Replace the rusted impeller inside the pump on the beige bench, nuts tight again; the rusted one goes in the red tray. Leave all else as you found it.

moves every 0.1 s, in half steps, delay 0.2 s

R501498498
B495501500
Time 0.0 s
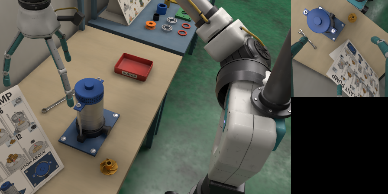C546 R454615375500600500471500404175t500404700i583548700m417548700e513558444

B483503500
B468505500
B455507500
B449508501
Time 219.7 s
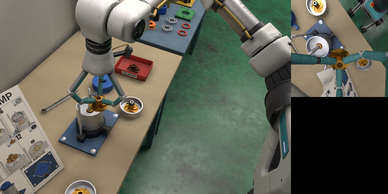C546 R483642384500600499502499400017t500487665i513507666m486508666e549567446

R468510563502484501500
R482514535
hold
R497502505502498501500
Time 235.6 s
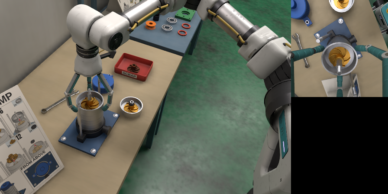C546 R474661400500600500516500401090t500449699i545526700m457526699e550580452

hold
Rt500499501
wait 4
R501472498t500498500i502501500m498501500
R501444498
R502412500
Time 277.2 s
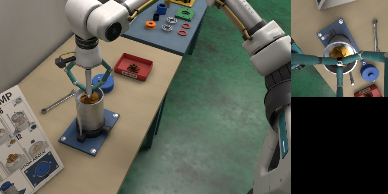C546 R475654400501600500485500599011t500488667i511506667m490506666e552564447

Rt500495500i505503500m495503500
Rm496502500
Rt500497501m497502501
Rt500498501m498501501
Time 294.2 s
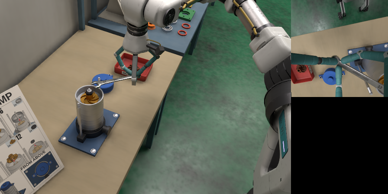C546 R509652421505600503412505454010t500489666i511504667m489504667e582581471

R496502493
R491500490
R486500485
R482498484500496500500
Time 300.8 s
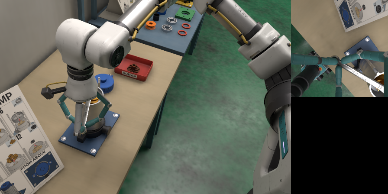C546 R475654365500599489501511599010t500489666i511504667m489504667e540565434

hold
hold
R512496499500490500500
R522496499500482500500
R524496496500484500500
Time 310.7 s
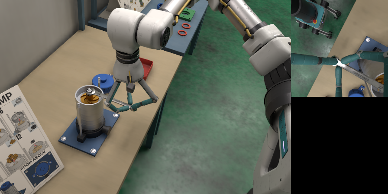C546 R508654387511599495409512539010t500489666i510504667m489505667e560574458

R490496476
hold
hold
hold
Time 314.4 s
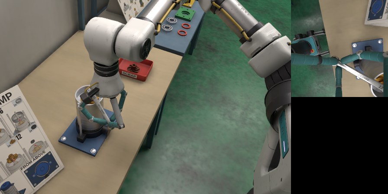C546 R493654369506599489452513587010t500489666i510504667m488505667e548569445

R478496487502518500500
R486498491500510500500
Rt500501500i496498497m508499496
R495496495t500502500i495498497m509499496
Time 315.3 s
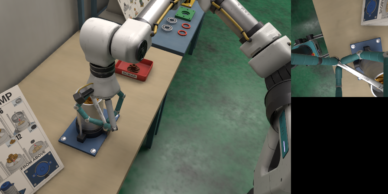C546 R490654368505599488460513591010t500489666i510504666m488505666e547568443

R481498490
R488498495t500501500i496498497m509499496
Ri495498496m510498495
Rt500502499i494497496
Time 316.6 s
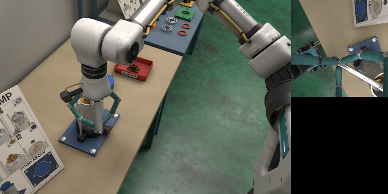C546 R484654366503599487476513596010t500489666i510504667m488505667e544567440

Rt500502500i494497496
R489498496502504500500t500499501i497499497m508499496
R478498495502514500500
R474498494502518500500
R478496495i496499497
R481494496500508502500t500501499m507498497
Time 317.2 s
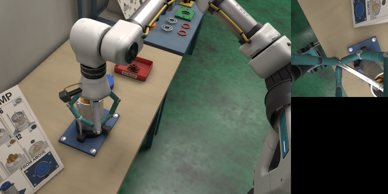C546 R483654365503599488479513597010t500489666i510504666m488505667e543567440

hold
Ri497500498m506498498
hold
R485496497500500500500
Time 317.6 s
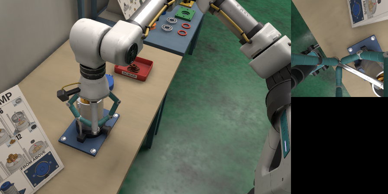C546 R483654365502599487484513598010t500490665i510504667m488505667e543567439

R494496499502492500500t500500501
R504496501501482498500
R515496505501474498500e509500510
R524498507500472498500
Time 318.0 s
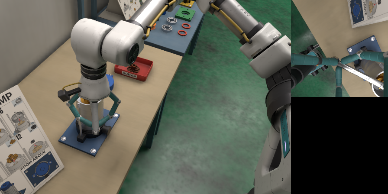C546 R483654365501599488481512597010t500490665i510505667m488505667e543567439

R526496504500478500500i496499498
R520496499t500501499i495498497
R513496493502496500500t500502499i494497497m506498497
R507496486501502498500t500503498i493497496m507498496
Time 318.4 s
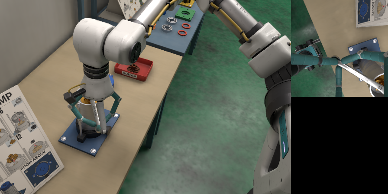C546 R486654366503599488468513594010t500489666i511505667m489505667e545567441

R508496482501504498500i492497495m508497496
R509494477t500503498i491497495
R513488476500502500500m509497495
R515484476t500503498i490496494m510496495
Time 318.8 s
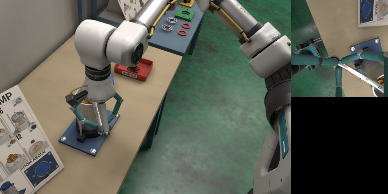C546 R488654364504599488469512594009t500491664i511505667m489504667e544566440

R512486481t500503498i489496493m511496494
Rt500500501i493498496m507499497
Rt500497503i495499498m504500498
Ri495499497
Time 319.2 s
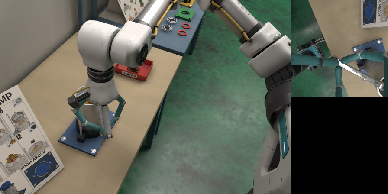C546 R489652361504599488469512594008t500492663i511505667m489504667e544565439

Rt500498502
hold
R500484500
R497460503500502500500
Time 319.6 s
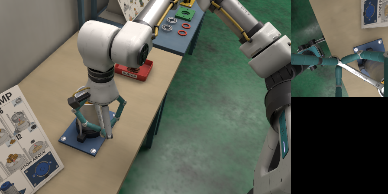C546 R489652361504599488469513594010t500490665i511505667m489504667e544565439

R483444516500510500500
R463446535500520500500
R438460560498532500500
R413478582498542500500e507506511
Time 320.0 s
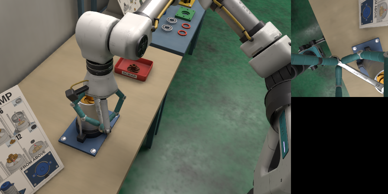C546 R487645363504599488474513596010t500490665i511505667m489504667e546563440

R398490598496550499500e500516510
R390496606496554501500e493518504
R387498611496556501500e485524499
R387498611499556502500e479522491
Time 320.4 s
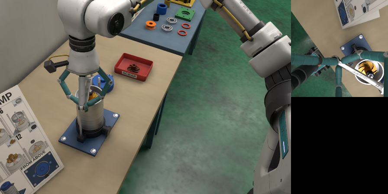C546 R473642376501599485496515599010t500490665i511505667m489504667e546564441

R387498611499556502500e472528484
R386498609497556503500e463528474
R388498609497556503500
R391498606499554504500
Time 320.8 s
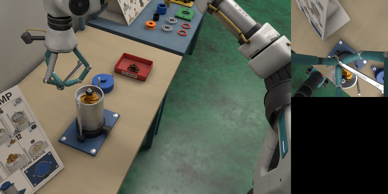C546 R453642394496598483527518595010t500490665i511505667m489504667e544567440

R405510592499548504500
R427532573499538504500
R452566548500526502500
R475604524e480558492
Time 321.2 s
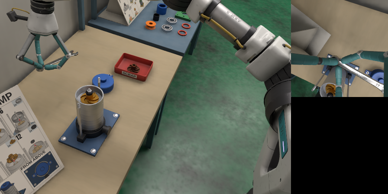C546 R435643411490598482553520582010t500490665i511505667m489504667e536573433

R490632509502508501500e489560505
R498650500e492570510
R502654500e489576507
R503650497e490580502
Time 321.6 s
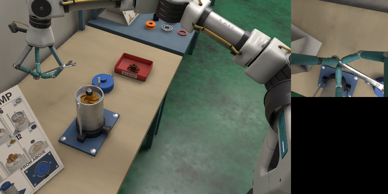C546 R430661416488598483560521577010t500490665i511505667m489504667e532582431

R503634497e488574495
R503606495e489562490
R503580497e491550490
R503560497e491542490
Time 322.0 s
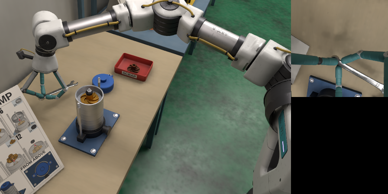C546 R430685417488598484561520577010t500490665i511505667m489504667e530593432

R504550499e491536490
R501544498
R501534498
Rt500501499i494499496
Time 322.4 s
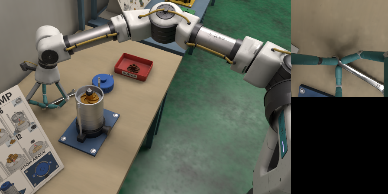C546 R431696417488598484561520577010t500489666i511505667m489504667e529600432

Rt500502498i493498496m506499497
R503500497t500503498m507499497
Ri492497496
Rt500500501i494499497m505500498
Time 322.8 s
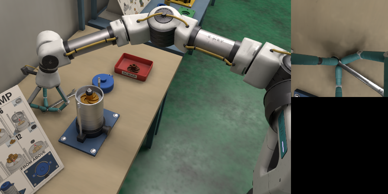C546 R430700417488598484561520577010t500490665i510505666m489504667e529603431

Rt500499501i496499498m503500499
R501496498499500502500i499500499m501500500
R501496498497500503500t500500499i501500500m499500500
R503496497491500506500t500499499i501501500m499501500
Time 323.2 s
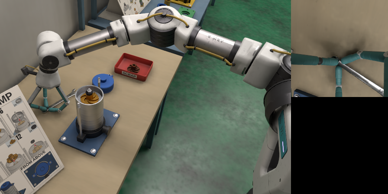C546 R430700416488598484561520577010t500490665i511505667m489504667e529603431

R503498497490500509500t500500499i500500499m500501500
R504496499486502511500t500499500i501500500m499501500
R504494499486502511500t500496500i503502500m497502500
R504492499488500511500t500489502i510507501m491506500
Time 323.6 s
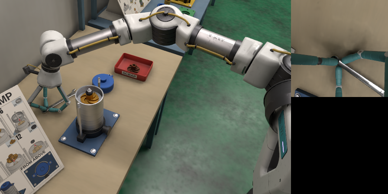C546 R430700416484597479560526576011t500490664i512505666m488505667e530603434

R501492498490500509500t500488502m492506500
R502494500493500506500t500491502
Rm498502500
Rt500499501
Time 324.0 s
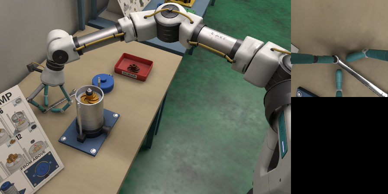C546 R430699416479594473559534573033t500478666i521511667m480511667e534603439

hold
hold
R503476497
R504456499500496500500t500497500i502502500m498502500
R511444510502480500500t500491507i507504507m493505507
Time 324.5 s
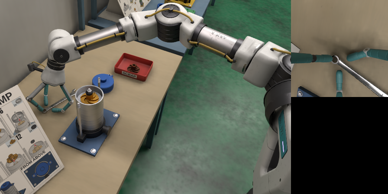C546 R430699416478593472558536573036t500476667i522512667m479512667e535604440

R519450520504460499500t500486521i511507522m488507522e491490488
R530462538507434496500t500486529i509505528m490506528
R538470549511410495500t500489521i508505520m492505520
R548474556513394495500t500485511i514508511m486508511
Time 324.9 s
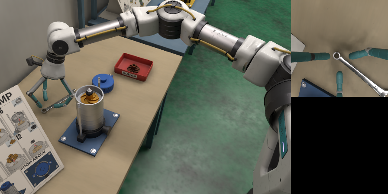C546 R431692418481594471551535578054t500467677i529517677m471517677e535601441

R553474559514386497500t500483503i516509504m484509504
R559472558514382499500
R564472555515380503500e491492488
R567472550515380505500i502501500e516478523
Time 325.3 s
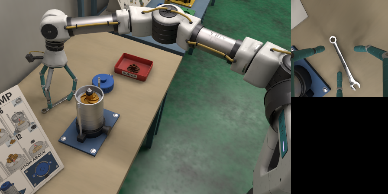C546 R439688427498596472503528596093t500447699i546526699m454527699e531603434

R571470547514382507500e537470553
R576472544512382509500e554472573
R578472541511382510500e568472580
R579472539507380513500e575474583
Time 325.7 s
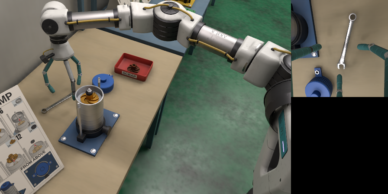C546 R450684437511598484441520578105t500441699i551529699m449530699e533600437

R581472538505380513500e583482583
R583474538503382512500e593488581
R581474540499382513500e600492577
R577474539497388513500e599496569
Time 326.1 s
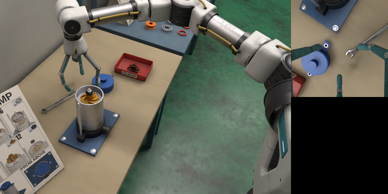C546 R462680445511599497403511523105t500441699i551529699m449530699e546594452

R572476536496396511500e592498558
R558480529496416509500e576500544
R544486520497436505500
R525490510497462503500
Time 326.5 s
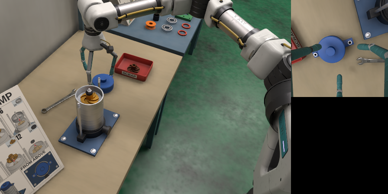C546 R474676452503600501408503460105t500441699i551529699m449530699e563593465

hold
hold
hold
hold
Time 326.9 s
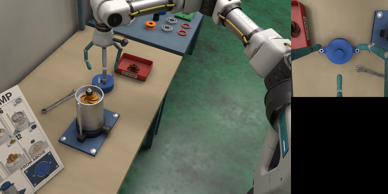C546 R480675455500600500423500436105t500441699i551529699m449530699e571593469

R501516496
R499536496
R499552496
R500554498
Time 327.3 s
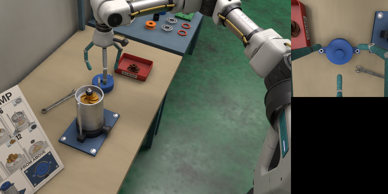C546 R480676455500600500423500436105t500441699i551529699m449530699e571593469

R501550498
R501546498
R501532498
hold
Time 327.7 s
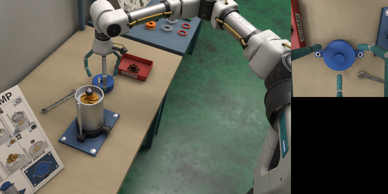C546 R479685455500600500423500436105t500441699i551529699m449530699e570597468

hold
Rt500504500i497499500m503498500
Rt500509500i492496500m508495500
Rt500513500i489494500m511494500
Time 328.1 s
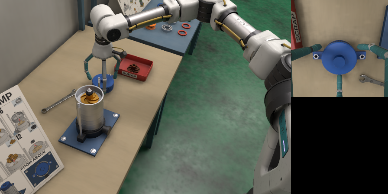C546 R479689455500600500423500436105t500441699i551529699m449530699e569599468

Rt500511500i490494500m510494500
Rt500505500
Rt500510499i488493499m514492499
Rt500517498i480488497m522487497
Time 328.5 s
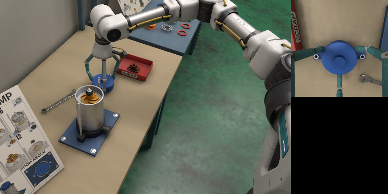C546 R479689455500600500423500436084t500452699i541524699m458525699e569599468

Ri480488497m522487497
Rt500517498
hold
Rm521486497
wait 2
R501480496
R501462496e498484499
R501442494e498476499
R500430492e500472498
R500416482e499466496
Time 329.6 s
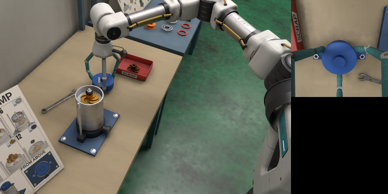C546 R479684455500600500423500436083t500452699i541524699m458524699e570597468

R498400474
R500384465
R499378461
R499376461
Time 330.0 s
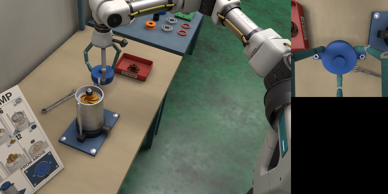C546 R479672452500600500423500436083t500452699i541524699m458524699e570592468

R499376461e488450484
R499376459
R498378457
R497394443i480489496m520485496
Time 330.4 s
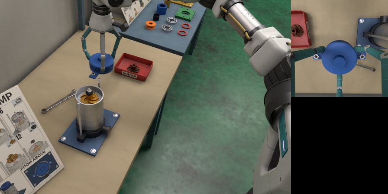C546 R478650446500600500423500436083t500452699i541524699m458524699e569583466

R495416425
R493446403500502500500e466468471
R492470387e462474468
R491488377e459480467
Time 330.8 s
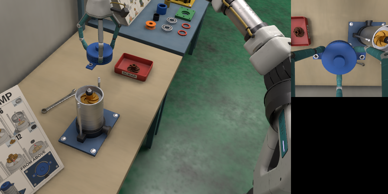C546 R477636435500600500423500436082t500452699i540524699m458524699e565576462

R491496375e452488464
R491498375e454486462
R494498378500502500500
R494498399
